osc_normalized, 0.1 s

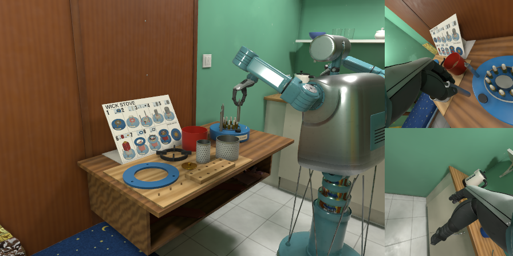R 424 -521 283, 0 0 -100, 88 -48 0, 96, tips 15 -12 123, 21 106 124, 4 106 125. L 491 202 239, -1 3 -100, -28 -96 -3, 9, tips 16 -33 124, 22 -57 125, 5 -58 126. Base. Camera -561 1283 538, 77 -56 -29, -58 -81 2

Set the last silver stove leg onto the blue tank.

[0.000, 0.000, 0.000, 0.000, 0.000, 0.000, -1.00, 0.000, 0.000, 0.000, 0.000, 0.000, 0.000, 0.000, 0.000, 0.000, 0.057, -0.134, -0.022, 0.002, 0.002, 0.082, 1.00, 0.000, 0.000, 0.000, 0.000, 0.000, 0.000, 0.000, 0.000, 0.000, 0.000, 0.000, 0.000]
